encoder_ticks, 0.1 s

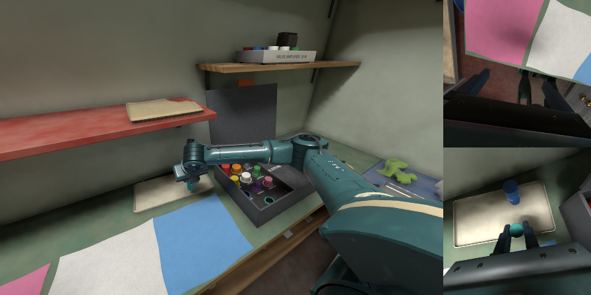R joints 79 45 -87 102 48 -74 -109, 574 -205 84, 57 -8 -82, -13 -99 0, 25. L joints 110 70 -91 129 -73 100 -120, 330 269 210, 0 0 -100, 0 -100 0, 110. Torso joints 366. Base. Head -33 30. Camera 105 -49 497, 73 -47 -50, -55 -84 0
2944,2555,1058,3213,2598,1209,809,25,3302,2849,1015,3514,1215,3183,682,110,366,0,0,2048,1672,2389

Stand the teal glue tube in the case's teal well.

2947,2603,1063,3318,2596,1164,849,19,3302,2849,1015,3514,1215,3183,682,110,366,0,0,2048,1672,2391
